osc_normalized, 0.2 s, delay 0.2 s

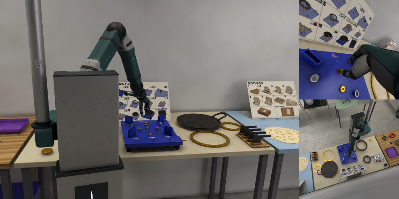R 418 -384 939, 0 0 -100, 66 -75 0, 15, tips 15 26 124, 15 68 125, 6 44 74. Base. Camera -1115 62 1464, 92 -29 -26, -29 -96 3

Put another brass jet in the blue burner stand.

[0.112, 0.263, 0.002, 0.011, 0.009, 0.148, 0.68, 0.000, 0.000, 0.000, 0.000, 0.000, 0.000, 0.000, 0.000, 0.000, 0.000, 0.000, 0.000]
